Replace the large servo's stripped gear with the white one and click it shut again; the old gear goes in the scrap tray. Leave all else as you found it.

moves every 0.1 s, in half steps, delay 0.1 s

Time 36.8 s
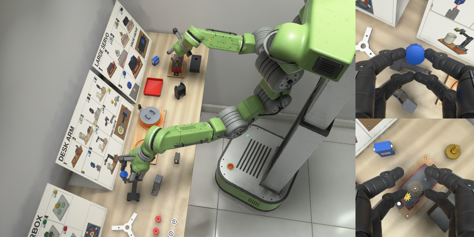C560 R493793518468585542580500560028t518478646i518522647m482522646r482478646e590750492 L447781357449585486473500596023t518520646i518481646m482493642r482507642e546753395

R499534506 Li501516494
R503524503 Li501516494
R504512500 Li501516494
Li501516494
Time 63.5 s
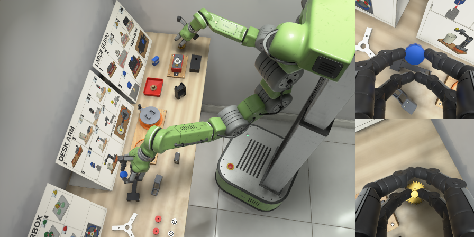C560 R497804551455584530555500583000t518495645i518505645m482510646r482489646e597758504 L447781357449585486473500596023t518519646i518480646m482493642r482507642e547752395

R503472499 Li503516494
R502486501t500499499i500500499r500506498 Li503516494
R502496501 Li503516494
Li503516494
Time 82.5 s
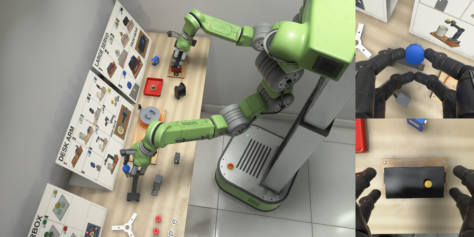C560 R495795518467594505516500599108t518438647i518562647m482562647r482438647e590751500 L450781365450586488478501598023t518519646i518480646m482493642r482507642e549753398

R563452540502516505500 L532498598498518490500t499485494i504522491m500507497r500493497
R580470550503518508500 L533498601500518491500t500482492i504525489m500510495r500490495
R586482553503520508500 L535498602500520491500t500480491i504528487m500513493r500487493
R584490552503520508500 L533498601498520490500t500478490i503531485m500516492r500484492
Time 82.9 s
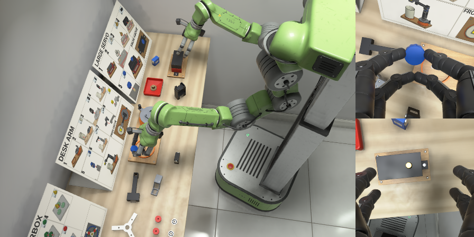C560 R506784525464593510525499597108t518438647i518562647m482562647r482438647e599751500 L456781386454589492491504599023t518519646i518480646m482494641r482506641e556754404

R580490550503520508500 L532498603498520490500t500476489i503535483m500519490r500482490
R571490546502518505500 L530500602500520491500i503535483
R565492541502516505500 L531500600500518491500i503534483m500518490
R557494535502514505500 L531498600500518491500i503533483m500517490
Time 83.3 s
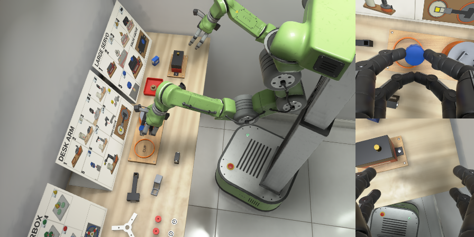C560 R522782536460590517538500592108t518438647i518562647m482562647r482438647e613754498 L463781408459591497506506600022t518519646i518481646m482495641r482505641e560753408

R548494529503512503500 L533500601498520490500t501477490i503533484r500483491
R540496523503510503500 L533498601498520490500i503532484m500516491
R531496519 L531498600500518491500i503532484r500484491
R517498510502504501500 L531498600500518491500t500478490i503532485
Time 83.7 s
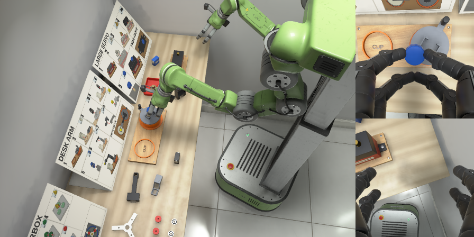C560 R532781542458588522546500589108t518438647i518562647m482562647r482438647e621756495 L470781430465594500520507598022t518519646i518481646m482495641r482505641e561751411

L531500600500520491500i503532485
L531500600500520491500t500480491i503529487m500513493r500487493
L531498600500520491500t500478490i503531485m500515491r500484491
L533498601500518491500i503532485
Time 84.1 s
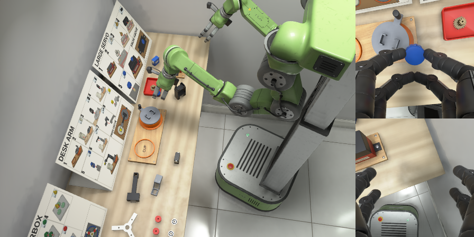C560 R534781544458588523548500588108t518438647i518562647m482562647r482438647e622756495 L477781452472596503534507594022t518519646i518481646m482495641r482505641e558749417

R503498499 L533498601500518491500i503532484m500516491
L533498601500520491500i503532484
L531498600500520491500i503532484
L531500600500518491500i503532485
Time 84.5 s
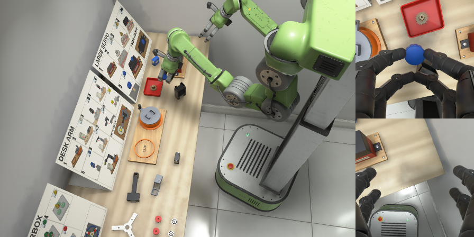C560 R534780544458588523548500588108t518438647i518562647m482562647r482438647e622756495 L484781474479598505547506588022t518519646i518481646m482495641r482505641e554746425

L531500600500518491500i503532485
L531498600500520491500i503532484
L531498600500520491500i503532484
L530498597502518492500i503532484
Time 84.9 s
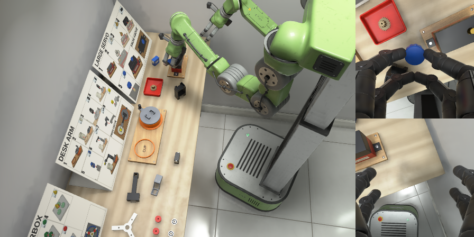C560 R534781544458588523548500588108t518438647i518562647m482562647r482438647e622756495 L490781495486599505559504581022t518519646i518481646m482495641r482505641e549742437

L528498592501518494500i503532485
L524510577501516494500i503532484
L518524561502512495500i503532484
L510538535i503532484
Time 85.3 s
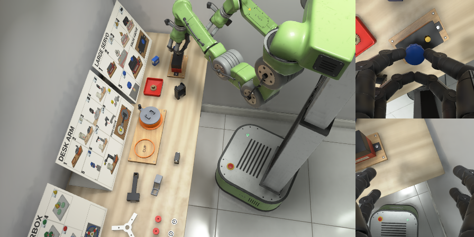C560 R535781544458588523548500588108t518438647i518562647m482562647r482438647e623756495 L497783517493600505570501572022t518519646i518481646m482495641r482505641e545736453

L504544511503502499500i503532484
L501542498i503532484
L499532497502500501500t500480491i503529487m500513493r500486493
L499518497t500486495i503520492m500504498r500495498
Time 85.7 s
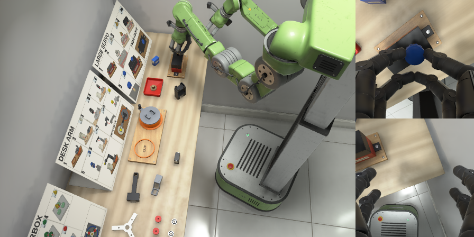C560 R535781544458588523548500588108t518438647i518562647m482562647r482438647e623756495 L498791520494600505571500570022t518519646i518481646m482495641r482505641e545738453

Lt500490496i503515495m500499500r500500501
Li503515495
Li503515495m500501500r500499500
Li503516494m500503499r500498498
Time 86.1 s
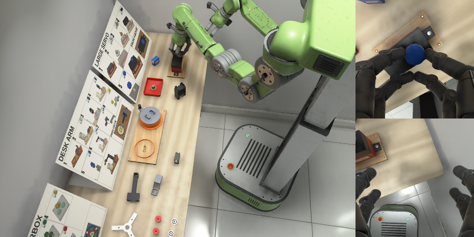C560 R535781544458588523548500588108t518438647i518562647m482562647r482438647e623756495 L498793520494600506571500570023t518520646i518480646m482493642r482506643e545740453

Lt500488496i503516494
L500500496i503516494
R500498496 L501500494i503516494r500498499
Li503516494
Li503516494
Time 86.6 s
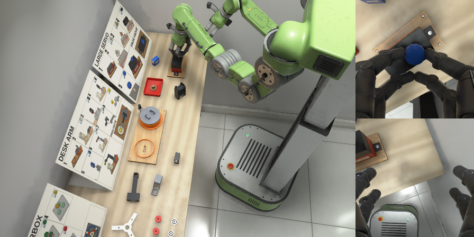C560 R534780544458588523548500588108t518438647i518562647m482562647r482438647e623756495 L498793520494600506571500570023t518520646i518480646m482493642r482507642e545740453

Li503516494
Li503516494
L501500498i503516494
L501504498i503516494
L503506499i503516494
L503506499i503516494
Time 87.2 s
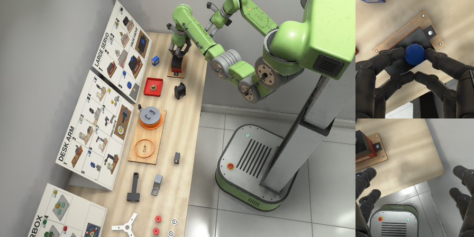C560 R534780544458588523548500588108t518438647i518562647m482562647r482438647e623756495 L498794520494600506571500571023t518520646i518480646m482493642r482507642e545740453

L500506500i503516494
L501506498i503516494
L501506498i503516494
L502506496i503516494
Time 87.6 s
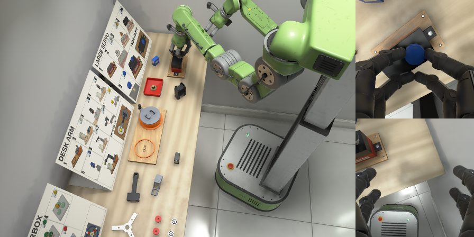C560 R534780544458588523548500588108t518438647i518562647m482562647r482438647e623756495 L498796520494600506571500570023t518520646i518480646m482493642r482507642e545741453

L501506498i503516494
Li503516494
Li503516494
Li503516494
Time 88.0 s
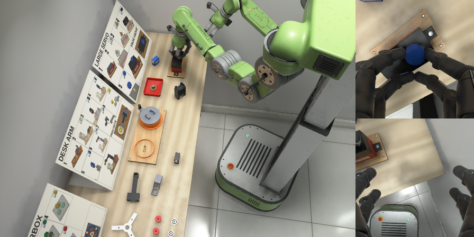C560 R534780544458588523548500588108t518438647i518562647m482562647r482438647e623756495 L498797520494600506571500571023t518519646i518480646m482493642r482507642e545741453

Li503516494
L502500496i503516494
L502502496i503516494
L501506498i503516494
L501508498t500487495i502518493m500504498r500496498
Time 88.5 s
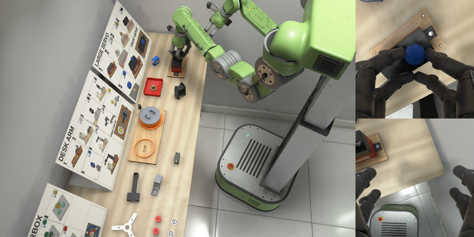C560 R534780544458588523548500588108t518438647i518562647m482562647r482438647e622756495 L498797520494600506571500570023t518519646i518480646m482493642r482507642e545741452

Lt500485494i502522491m500508496r500492496
Lt500482493i502525490m500511495r500489495
Lt500480491i502528487m500513493r500487493
Lt500478490i502531484m500516491r500484491
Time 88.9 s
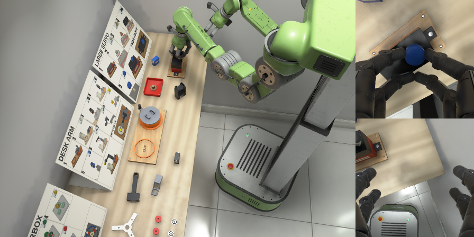C560 R534780544458588523548500588108t518438647i518562647m482562647r482438647e622756495 L498797520494600507571500570022t518519646i518481646m482494641r482506641e545741453

L502506496t500476488i502534482m500518489r500481489
L502504496t500476489i502534482
L502498496i502534483m500518490
L502494496i502534483
Lt500479491i502532485m500516492r500484492
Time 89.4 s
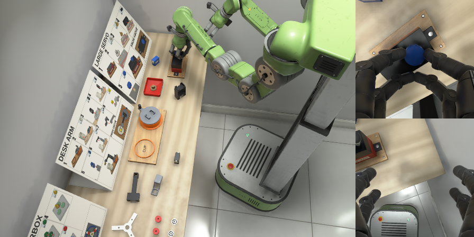C560 R534781544458588523548500588108t518438647i518562647m482562647r482438647e622756495 L498797520494600506571500570022t518518646i518481646m482495641r482505641e545741453

Lt500485495i502523491m500507497r500493497
Lt500490497i502516494m500501500r500499500
Li502516494
Li502516494
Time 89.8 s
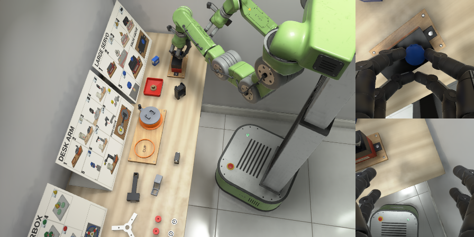C560 R534780544458588523548500588108t518438647i518562647m482562647r482438647e623756495 L498797520494600506571500570023t518520647i518481646m482493642r482506642e545741453

Li502515494m500502499r500498499
Li502515495
L501500498t500491497i502512496m500501499r500499499
Lt500496499i501505499m500501500r500499500
Lt500501500i500499500m500499500r500501500
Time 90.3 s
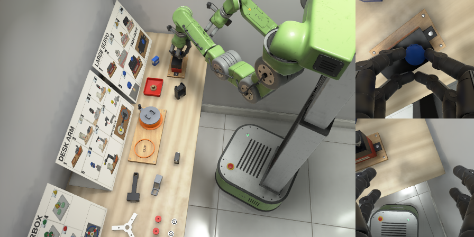C560 R534780544458588523548500588108t518438647i518562647m482562647r482438647e623756495 L498797520494600506571500570023t518520647i518481646m482493642r482507642e545741453

Lt500501500
Lt500502500i500499500m500498500r500502500
Lt500502500i500498500m500497500r500503500
Lt500505500i500495500m500493501r500507501
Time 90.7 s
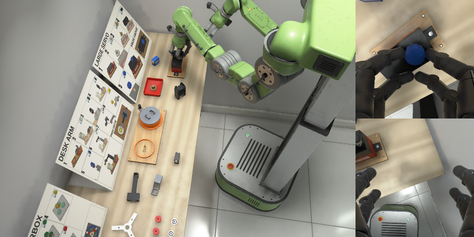C560 R534780544458588523548500588108t518438647i518562647m482562647r482438647e623756495 L498797520494600506571500570028t518522647i518478647m482492642r482508642e545741453

Lt500506500i500493500m500486503r500514503
Lt500504500i500495500m500486504r500515504
Li500498500m500488503r500512503
hold
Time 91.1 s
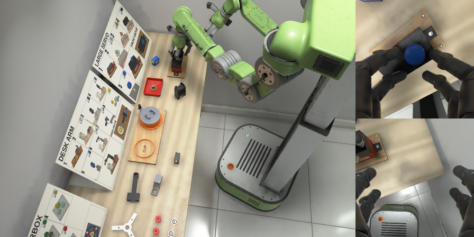C560 R534780544458588523548500588108t518438647i518562647m482562647r482438647e623756495 L498797520494600506571500570039t518528647i518472647m482478646r482522646e545741453

Lm500496501r500504501
Lr500502500
hold
Lm500499500r500501500
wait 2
L501478498t500505500i500496500m500495500r500505500
L502458496502500501500t500510500i500490500m500490500r500511500
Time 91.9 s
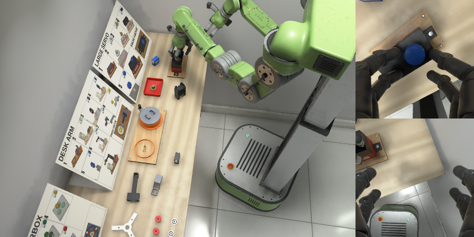C560 R534780544458588523548500588108t518438647i518562647m482562647r482438647e623756495 L498797520494600506571500570039t518528647i518472647m482473647r482527647e545741453

L505444494506500507500m500490500
L509440491512500512500t500506500
L510442487517500516500
L511450485519500520500
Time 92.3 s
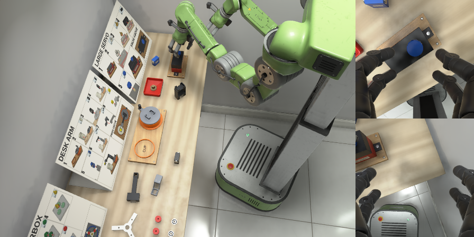C560 R534781544458588523548500588108t518438647i518562647m482562647r482438647e623756495 L499787520489599511571500570058t518537647i518463647m482463647r482537647e548741450

L510458487519500520500
L509464489517500516500
L509470491514500513500
L506474492512500512500
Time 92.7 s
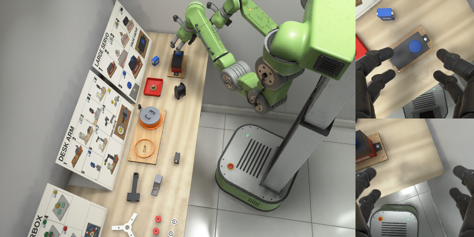C560 R534780544458588523548500588108t518438647i518562647m482562647r482438647e622756495 L500777517476594525571500570059t518538647i518463647m482462647r482538647e554746441

R501500498 L505478494510500511500
L505484494507500508500
L504490495505500504500
hold
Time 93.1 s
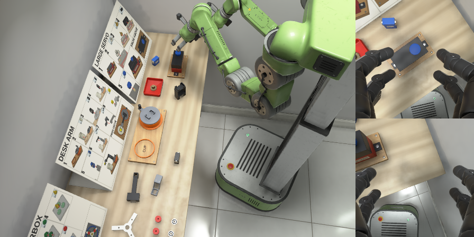C560 R534781544458588523548500588108t518438647i518562647m482562647r482438647e622756495 L501772516469590532571500570059t518538647i518463647m482462647r482538647e558748437

hold
hold
hold
hold
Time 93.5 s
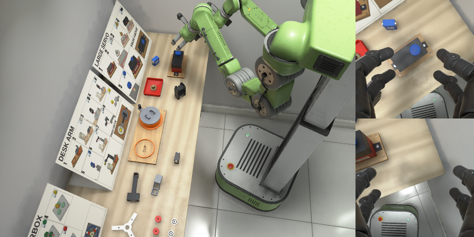C560 R534781544458588523548500588108t518438647i518562647m482562647r482438647e622756495 L501772516468589533571500570059t518538647i518463647m482462647r482538647e558749436

hold
hold
hold
hold
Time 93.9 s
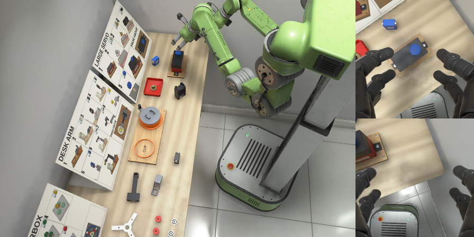C560 R534781544458588523548500588108t518438647i518562647m482562647r482438647e622756495 L501772516468589533571500570059t518538647i518463647m482462647r482538647e558749436

done
